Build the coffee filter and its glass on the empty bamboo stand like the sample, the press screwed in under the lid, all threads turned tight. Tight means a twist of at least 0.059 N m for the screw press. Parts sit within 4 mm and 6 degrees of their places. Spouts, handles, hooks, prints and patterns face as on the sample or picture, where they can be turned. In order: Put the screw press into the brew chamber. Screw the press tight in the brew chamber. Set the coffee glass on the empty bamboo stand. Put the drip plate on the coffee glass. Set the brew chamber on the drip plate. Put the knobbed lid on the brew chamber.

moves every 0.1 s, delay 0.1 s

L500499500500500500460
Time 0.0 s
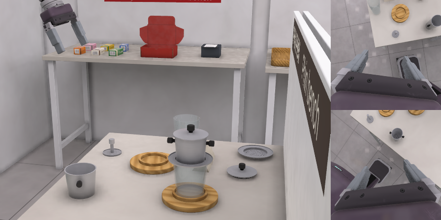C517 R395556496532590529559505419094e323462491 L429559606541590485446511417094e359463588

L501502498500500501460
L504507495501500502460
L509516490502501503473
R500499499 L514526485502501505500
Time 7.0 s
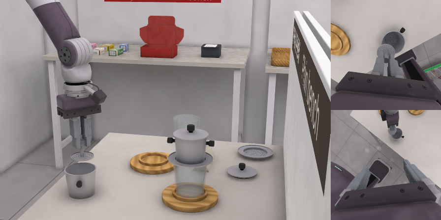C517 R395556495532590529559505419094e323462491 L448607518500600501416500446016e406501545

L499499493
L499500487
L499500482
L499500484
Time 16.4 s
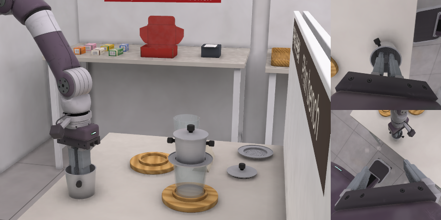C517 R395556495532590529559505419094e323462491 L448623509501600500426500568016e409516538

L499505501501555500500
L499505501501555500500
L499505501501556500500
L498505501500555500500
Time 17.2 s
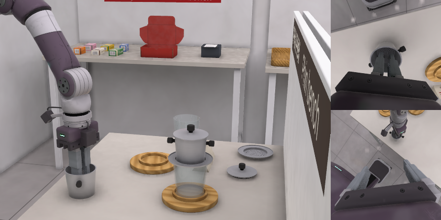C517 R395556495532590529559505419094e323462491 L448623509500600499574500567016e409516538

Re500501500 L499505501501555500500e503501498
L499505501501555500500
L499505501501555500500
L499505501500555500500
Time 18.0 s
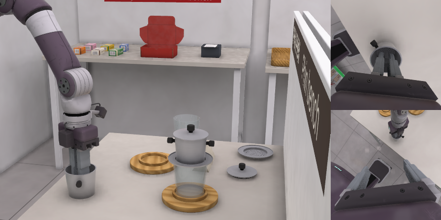C517 R395556495532590529559505419094e323462491 L448623509500600500559500419016e409516537

L499504501500552500500
L499502501500540499500
L499499501500525500510
L499499501500513500500
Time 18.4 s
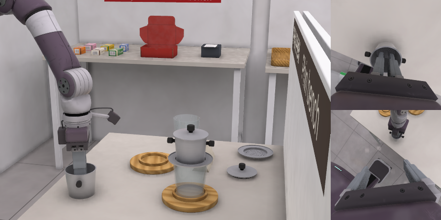C517 R395556495532590529559505419094e323462491 L448623509499600500503500400017e409516537

hold
hold
L499498501500498500500
L499499501500492500500
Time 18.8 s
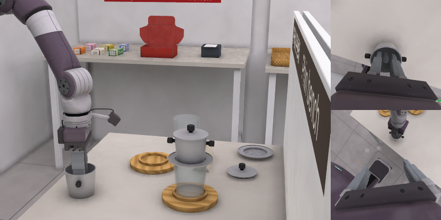C517 R395556495532590529559505419094e323462491 L448623509499600500501500400026e409515537

L499499500500483500500
L499499500500467500500
L500499501500452500500
L500499501499447500500
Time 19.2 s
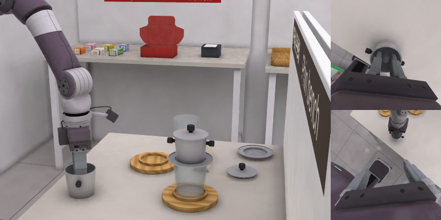C517 R395556495532590529559505419094e323462491 L448623509499600500547501412026e409516537

L499499501499446500500
L499499501500446500500
L499500500500446500500
L499500500500446500500
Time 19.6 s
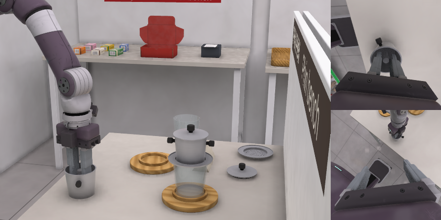C517 R395556495532590529559505419094e323462491 L448623509500600500597500475026e409515538

L499499501499446500500
L499499501499445500500
L499499501499445501500
L499499501499445501500
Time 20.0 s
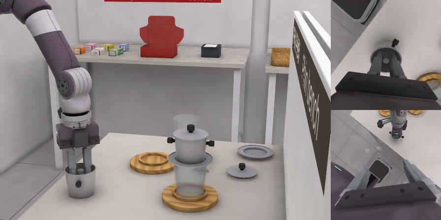C517 R395556495532590529559505419094e323462491 L447623509500600499584500555026e409515538

L500499501500446500500
L500499500500446500500
L499500500499446500500
L499500501499445500500
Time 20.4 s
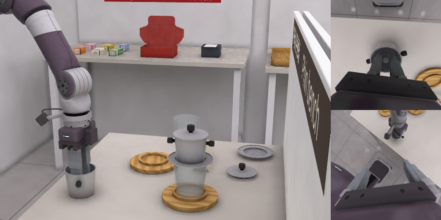C517 R395556495532590529559505419094e323462491 L448623509500600500516500599026e409515538

L499499501500445500500
L499498501500446500500
L499499501499446500500
L500499501499446500500
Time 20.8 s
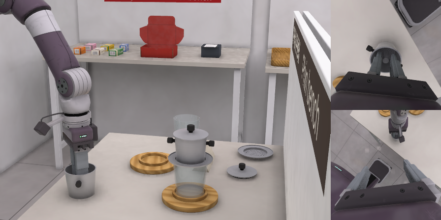C517 R395556495532590529559505419094e323462491 L448623509500600500437500578026e409516537

L500499501499446500500
L499499501499446500500
L499499500499445500500
L499499500500445500500
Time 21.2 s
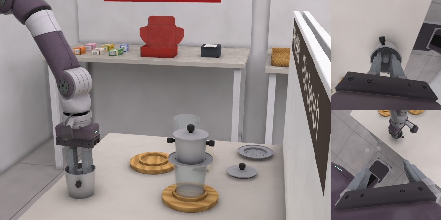C517 R395556495532590529559505419094e323462491 L448623509500600500400500506026e409516538

L499499501500448500500
L499500501500461500500
L499500501500476500500
L499499501500488500500
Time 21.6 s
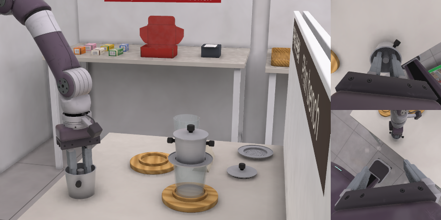C517 R395556495532590529559505419094e323462491 L448623509500600501414500449026e409516537

hold
hold
L499499501500500500474
hold
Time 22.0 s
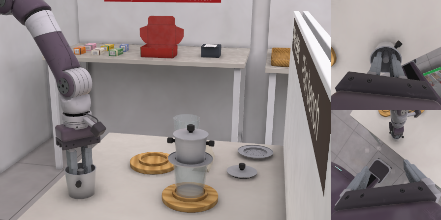C517 R395556495532590529559505419094e323462491 L448623509500600501416500446016e409516538

hold
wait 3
L499502501500508500500
L499505501500519500500
L499505501500534499500
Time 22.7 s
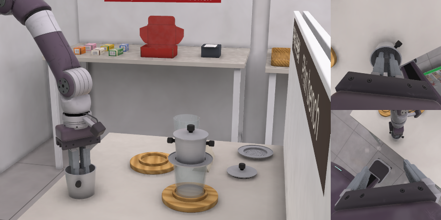C517 R395556495532590529559505419094e323462491 L448623509500600501412500453016e409516537

L499505501500548499500
L499505501500554500500
L499505501501555500500
L499505501501555500500
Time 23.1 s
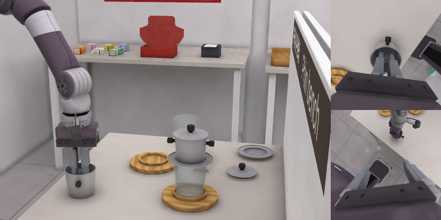C517 R395556495532590529559505419094e323462491 L448623509500600500403500522016e409516538

L499505501501555500500
L499505501501555500500
L499505501500555500500
L499505501500556500500
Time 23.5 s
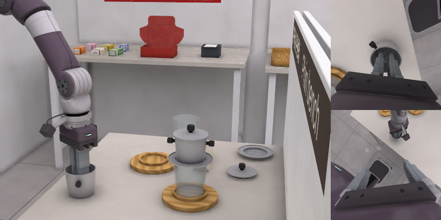C517 R395556495532590529559505419094e323462491 L448623509500600500451500587016e409516538

L499505501501555500500
L499505501501555500500
L499505501500555500500
L499505501500555500500
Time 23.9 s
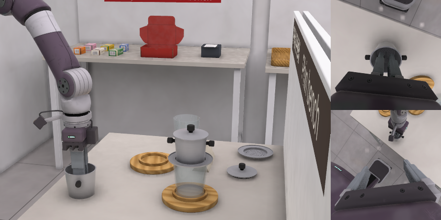C517 R395556495532590529559505419094e323462491 L448623509500600500532500595016e409516538

L499505501501555499500
L499505501501555499500
L499505501501555500500
L499505501501555500500
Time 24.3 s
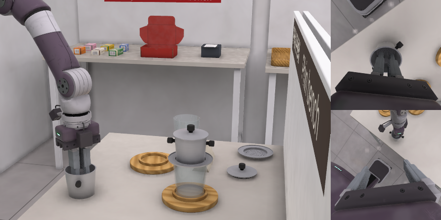C517 R395556495532590529559505419094e323462491 L448623509500600500591500541016e409516538

L499505501501555500500
L499505501501555500500
L499505502500555500500
L499505502500555500500
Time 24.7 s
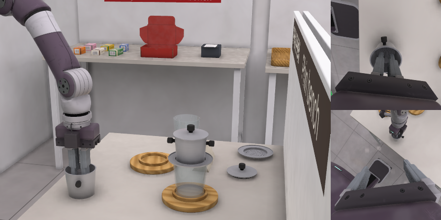C517 R395556495532590529559505419094e323462491 L448623509500600500591500460016e409517538

L499505501501555499500
L499505501501555499500
L499504501501553500500
L499502501501540500500
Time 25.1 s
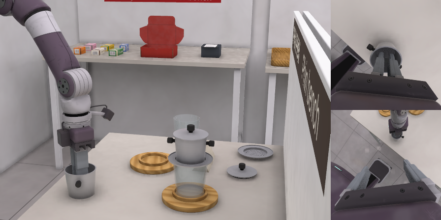C517 R395556495532590529559505419094e323462491 L448623509500600500532500405016e409517538

L499500501500525500510
L499499501500513500500
hold
hold
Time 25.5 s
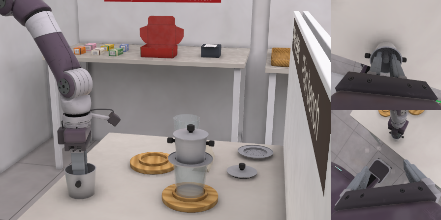C517 R396556495532590529559505419094e323462491 L448624509499600500500500400026e408517538

L499499501500499500500
L500499501500492500500
L500499501500482500500
L499499501500466500500
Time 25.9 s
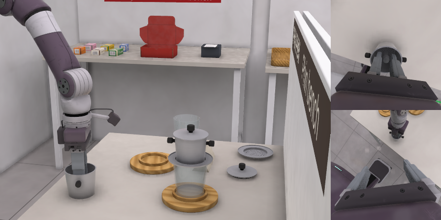C517 R395556495532590529559505419094e323462491 L448623509499600500508500400026e408517538

L499499500499453500500
L499499500499447500500
L499499501500445500500
L499499501500445500500
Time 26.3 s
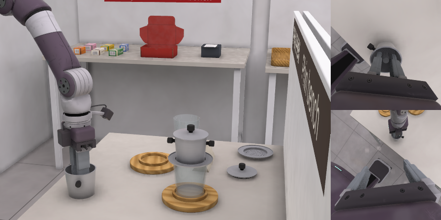C517 R395556495532590529559505419094e323462491 L448623509500600500572500430026e408516538

L499500501499446500500
L499500501499445500500
L499499501500445501500
L499499500500446501500
